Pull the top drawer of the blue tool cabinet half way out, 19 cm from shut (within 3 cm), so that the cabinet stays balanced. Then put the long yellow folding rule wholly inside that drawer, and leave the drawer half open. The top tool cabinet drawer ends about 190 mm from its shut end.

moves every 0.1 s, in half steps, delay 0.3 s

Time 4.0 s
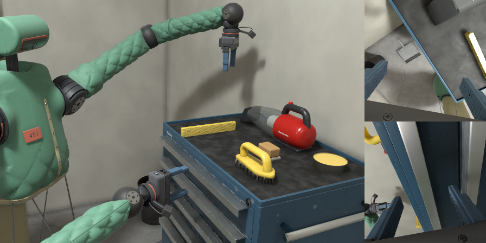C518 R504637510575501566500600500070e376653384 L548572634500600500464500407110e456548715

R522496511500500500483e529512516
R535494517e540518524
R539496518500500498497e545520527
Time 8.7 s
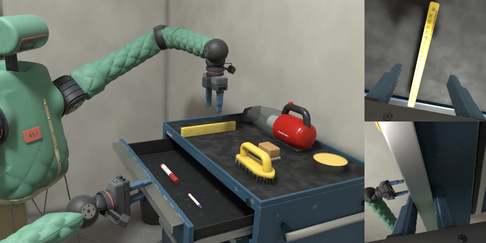C518 R476637498575500566500600500024e341655379 L529602586501600500541500409069e473547699

hold
hold
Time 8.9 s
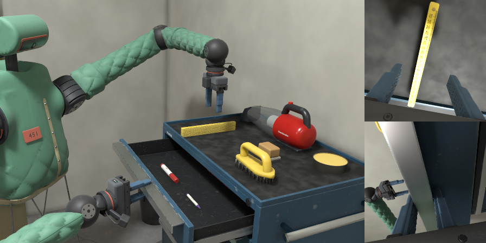C518 R476637498575500566500600500024e341655379 L529602586501600500541500409069e473547699

hold
R498498500500500500540 L490516502
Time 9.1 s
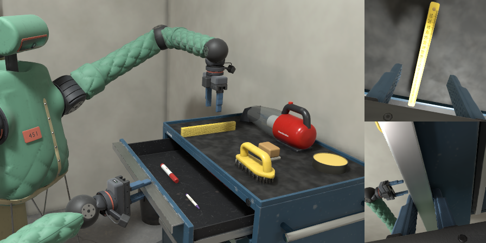C518 R476637498575500566500600500024e341655379 L529602586501600500541500409069e473547699

R498498500500500500540 L484536503500500500497
R498498500500500500540 L484560503
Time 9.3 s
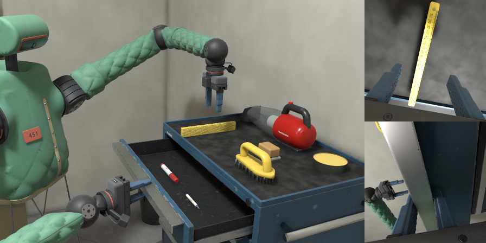C518 R476637498576500566500600500024e341655379 L529602586501600500541500409069e473547699

R498498500500500500540 L486570502500502500497
R498498500500500500524 L490566502
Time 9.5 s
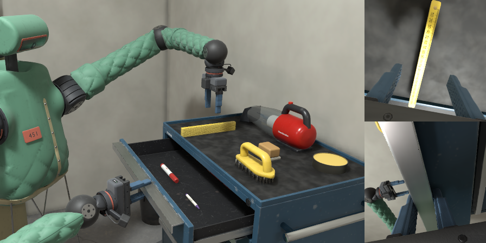C518 R476637498576500566500600500025e341655379 L528604586501600500541500409069e473548700

L496556501498500500482e518538499
L498542500e518536497
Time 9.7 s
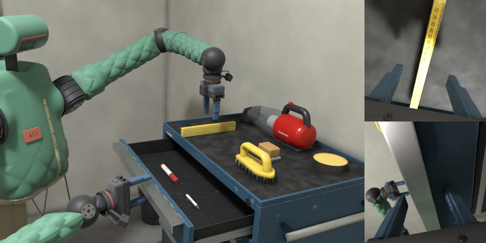C518 R476637498576500566500600500064e341655379 L527612587501600501540500409063e473551701

L498528500500500500500
L496512499
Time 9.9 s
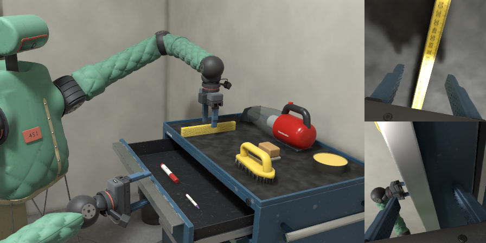C518 R476637498576500566500600500080e341655379 L526619587500600500540500408052e474554701

hold
hold
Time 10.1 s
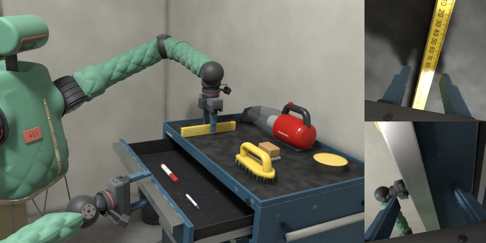C518 R476637498576500566500600500080e341655379 L526623587500600500540500408045e475558702

R498498500 L498498500500500500460
L498498500500500500460
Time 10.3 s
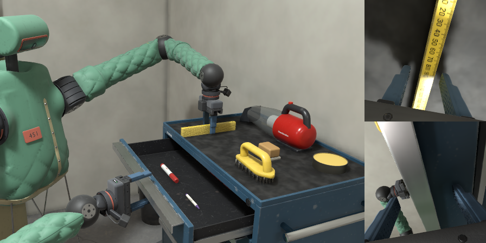C518 R476637498576500566500600500080e341655379 L526625587500600500540500408045e476559702

L498498500500500500460
L498496500
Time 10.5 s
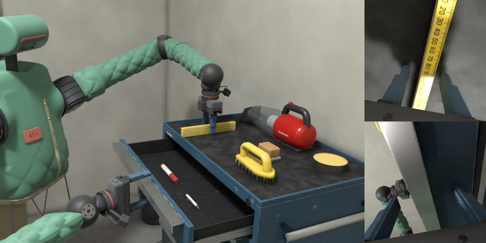C518 R476637498576500566500600500080e341655379 L526624587500600500540500408045e476559702

hold
hold
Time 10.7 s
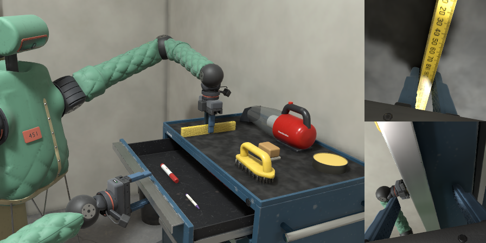C518 R476637498576500566500600500080e341655379 L526625587500600500540500408017e476559702

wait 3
R478498491 L498476500500506500500
R458496480500500500508 L496454499500514500500
R446492466 L487438492500526500500
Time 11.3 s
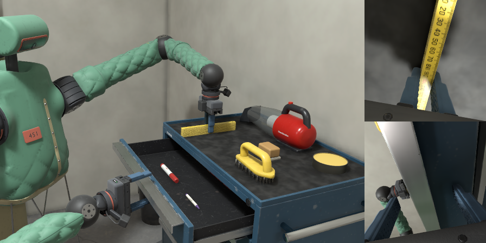C518 R476637498576500566500600500080e341655379 L526625587500600500540500408016e476559702

R444488456500500500523 L475436484500532500500e505476483
R453482445 L463452472500536500500e509474478
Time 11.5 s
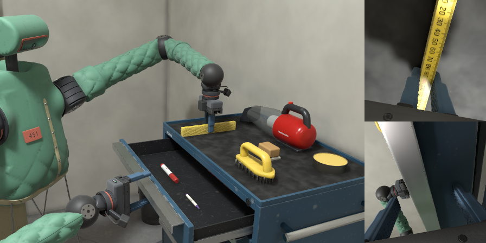C518 R474637497576500566500600500080e340654378 L526623587500600500538500408016e476559702

R462478441500500500508 L451476463502538500500e514480473
R472482450 L447492460500538500500e518486471
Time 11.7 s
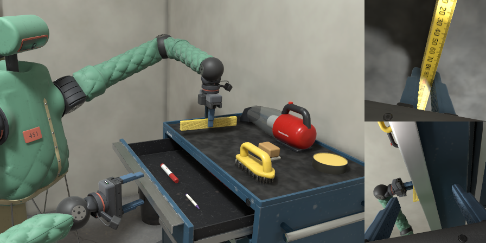C518 R469637494576500566500600500081e332649376 L525617586500600500530500405016e475557702

R480484463 L442496457500538500500
R489490484 L442496457500536500500
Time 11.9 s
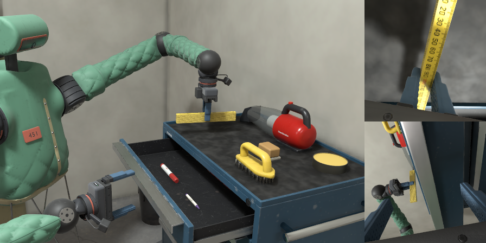C518 R463635488576500565500600500103e324640373 L522611583500600500517500401016e475554701

L440498457500538500500
L440498457498538502500e519486467
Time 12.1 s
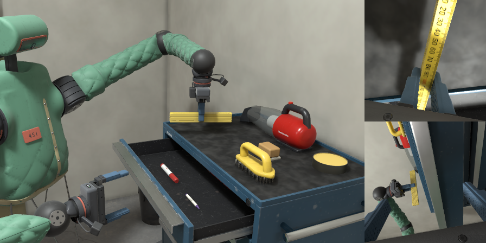C518 R460633482576501565499600500110e318629371 L516611579500600500502500400016e476553699

L440498457498538502500e518482463
L440496457500538500500
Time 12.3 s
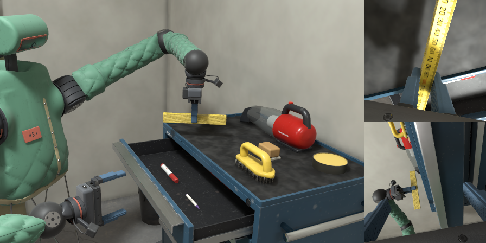C518 R459632479576500565499600500110e315625371 L510611574501600501488501401016e478551696

R496498503 L441496459500538500500
L439498459500538500500
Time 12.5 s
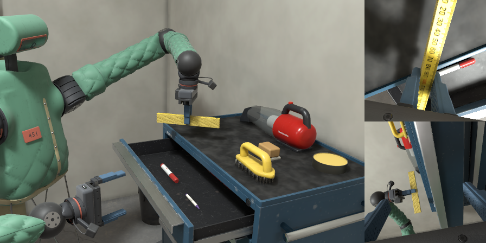C518 R459632479576500565500600500110e315625371 L503611569500600500474500404016e480550693

L440498457498538500500e523482454
L440500457500538500500
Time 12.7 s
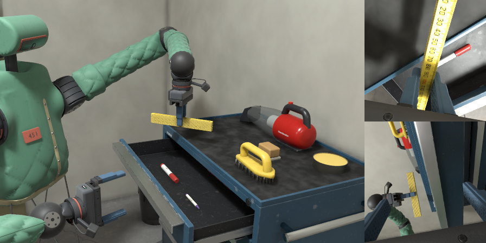C518 R459632479576500565500600500110e315625371 L497611564500600500460500408016e481548689

L445502462500536500500
L452512467500536502500
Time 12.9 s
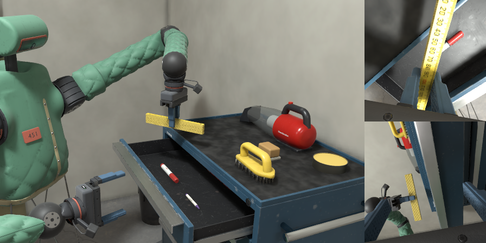C518 R459632479576500565500600500110e315625371 L491611559501600501447501415016e484546685

L461522474498538502500
R499496504 L471538482498538500500e523516470
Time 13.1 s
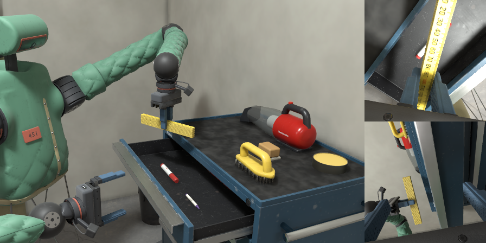C518 R459632479576500565500600500110e315625371 L484611554501600501435501424016e486543679

L480548489500536500500e524520472
L489544496500530500500e521524478
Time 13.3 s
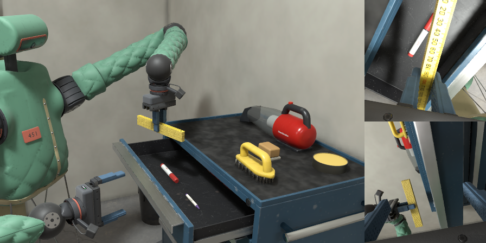C518 R459633479576500565500600500110e315625371 L479612550501600501426501433016e488543675

L496538501500522500500e518524487
L498520502
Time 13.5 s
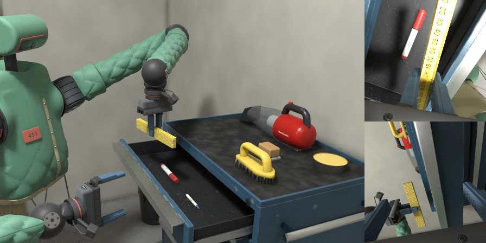C518 R459632479576500565500600500110e315625371 L476617548500600500417500445016e490544672

L498504502500504500500
hold
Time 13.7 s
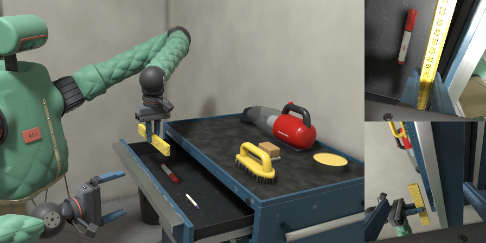C518 R459632479576500565500600500110e315625371 L475622547500600501411500455016e492547670

hold
hold
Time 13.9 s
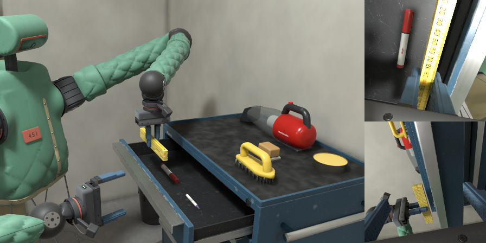C518 R459632479576500565500600500110e315625371 L475625547500600501409500459016e493548669

hold
R499498506 L501498504
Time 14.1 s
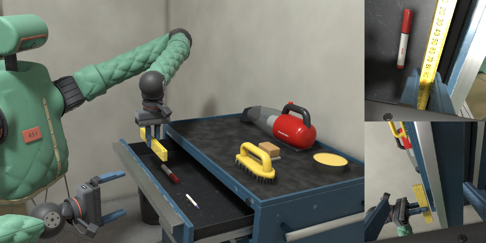C518 R459632479576500565500600500110e315625371 L475625547500600501408500460016e494548669

R499498508 L501498506
hold
hold
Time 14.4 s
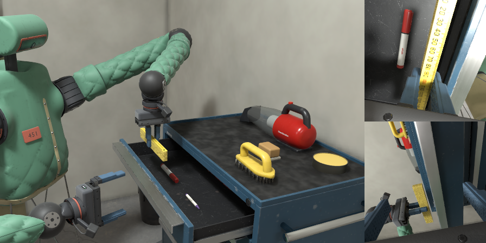C518 R459632479576500565500600500110e315625371 L475625547500600501408500460016e494548669

hold
L498514502
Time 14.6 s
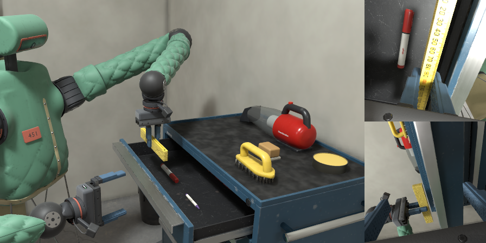C518 R459633480576500565499600500110e316625371 L475625547500600501408500460016e493548670

L498536502
L498560502
L500574502e522536484
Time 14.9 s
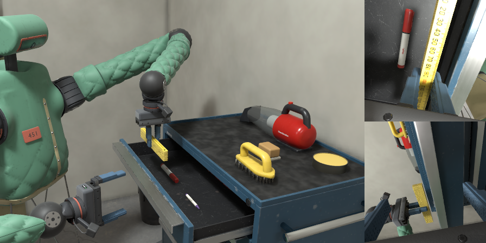C518 R459632480576500565500600500110e316626371 L475625547500600501408500460016e493548670

L498576502e520532485
L498568502e520534485
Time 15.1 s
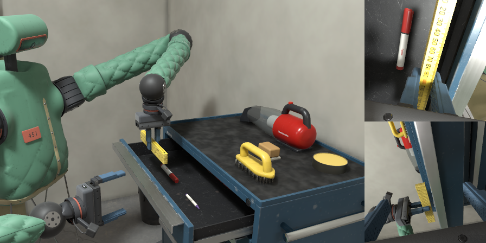C518 R459632480576500565500600500110e316626371 L475629547500600501408500460016e495550669

L498550502e516528487
L498532502e513522490
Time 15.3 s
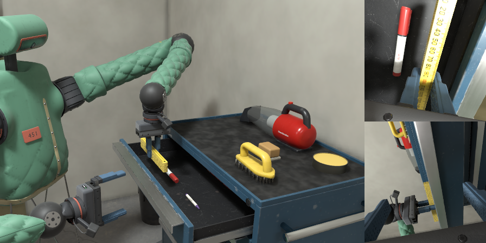C518 R459632480576500565500600500110e316626371 L475637547500600501408500460016e497554668

L496524503e509514492
L498516502
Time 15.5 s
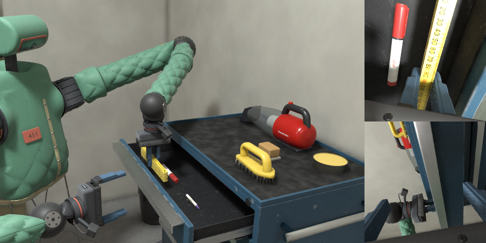C518 R459632480576500565499600500110e316626371 L475645547500600501408500460016e498557666

L500506502
L500500502
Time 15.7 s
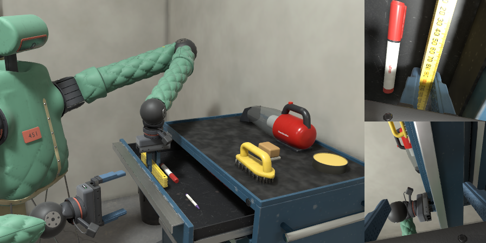C518 R459632480576500565500600500110e316626371 L475649547500600501408500460016e499559665

hold
hold
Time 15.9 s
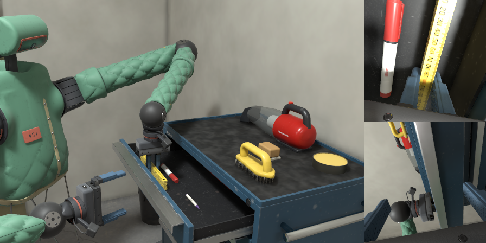C518 R459632480576500565500600500110e316626371 L475651547500600501408500460016e500560665

L498500502500500500519
hold
hold
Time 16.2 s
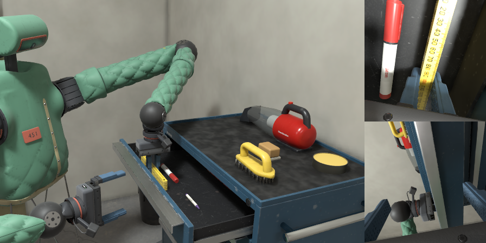C518 R459632480576500565500600500110e316626371 L475652547500600500408500460016e500560665

hold
hold
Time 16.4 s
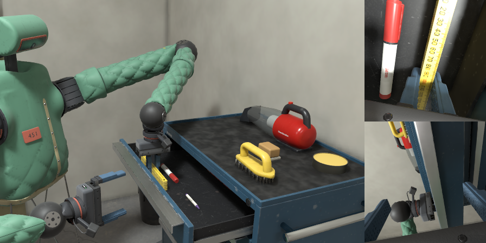C518 R459632480576500565500600500110e316626371 L475652547500600500408500460017e500560665

hold
L498486502
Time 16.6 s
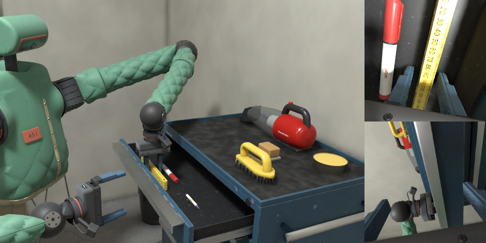C518 R459632480576500565500600500110e316626371 L475652547500600500408500460035e500561665

L498468502
L498442502
L498418502e484464511
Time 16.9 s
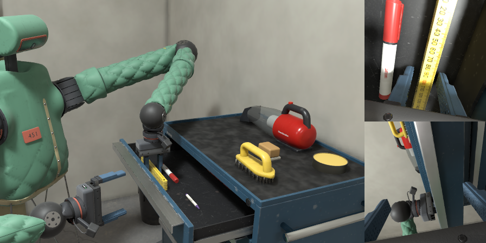C518 R459632480576500565500600500110e316626371 L475652547500600500408500460035e500560665

L498404502e480458511
L498396502e478458512
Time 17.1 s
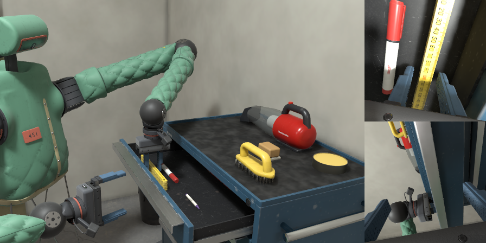C518 R459632480576500565500600500110e316626371 L475647547500600500408500460035e499559666

L500396502500500500540e480464511
L500402502500500500540e481464507
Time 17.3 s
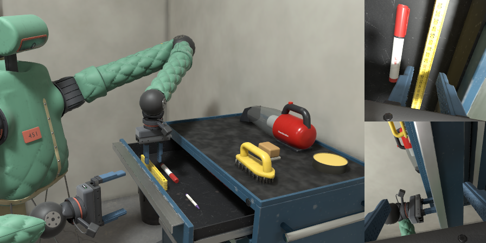C518 R459632480576500565500600500110e315626371 L475638547501600500408501460035e497555667

L500416502500498500540e485470505
L498442502500500500540e490480500
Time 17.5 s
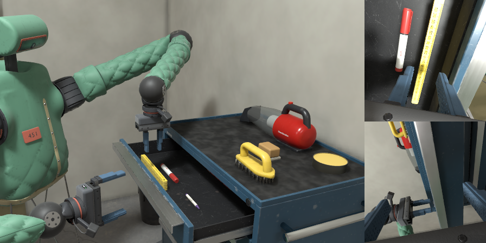C518 R459632480576500565500600500110e315626371 L475627547501600500408501460035e494550669

L498468502500500502540
L498486502500500502531
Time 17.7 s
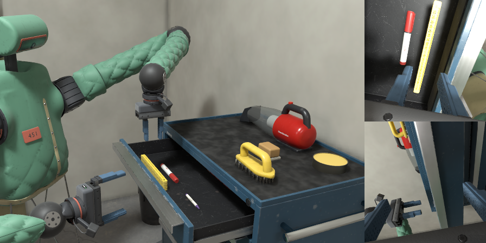C518 R459632480576500565500600500110e316626371 L475616547501600500408501460050e492546671

L498496502500500500500
L498498502
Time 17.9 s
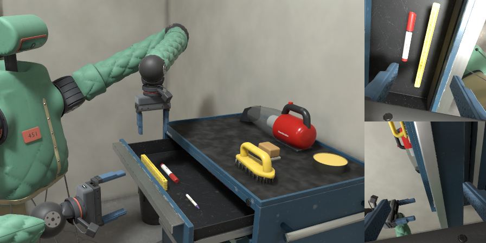C518 R459632480576500565500600500110e316626371 L475611547500600500408500460089e490543671

hold
hold
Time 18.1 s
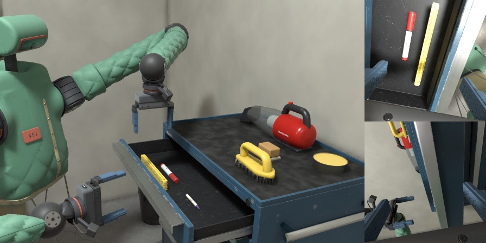C518 R459632480576500565500600500110e316626371 L475611547500600500409500460110e490543672

hold
hold
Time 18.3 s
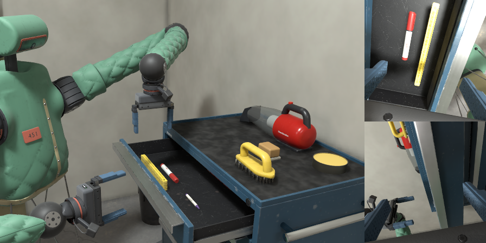C518 R459632480576500565500600500110e316626371 L475611547500600500409500460110e490543671

hold
hold
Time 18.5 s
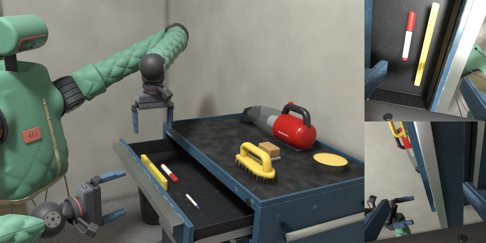C518 R459632480576500565500600500110e316626371 L475611547500600500409500460110e490543671

hold
hold
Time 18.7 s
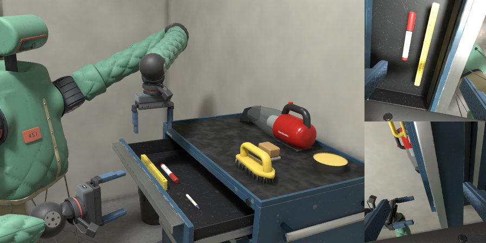C518 R459632480576500565500600500110e316626371 L475611547500600500409500460110e490543671

done
